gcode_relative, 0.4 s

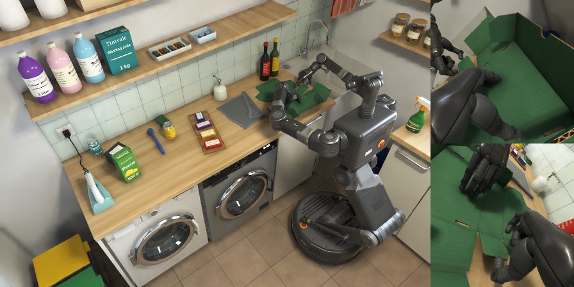R 644 -255 40, 10 8 -99, 27 96 10, 31, tips 15 15 107, 16 78 108, 6 44 74, -10 40 66, -21 40 59. L 548 -71 16, 1 -2 -100, 2 100 -2, 96, tips 16 9 123, 21 -106 124, 4 -106 125, -13 -107 121, -28 -104 102. Base. Camera -590 1220 1401, 61 -35 -72, -56 -82 -8

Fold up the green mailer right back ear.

T1 G91 G1 X0.8 Y30.2 Z19.9 A0.0 B0.0 C0.0 S28.1
T1 M100 (thumb) 0.8 1.2 0.2
T2 G91 G1 X-0.4 Y0.2 Z0.3
T2 M100 (thumb) -0.4 -1.3 -0.4
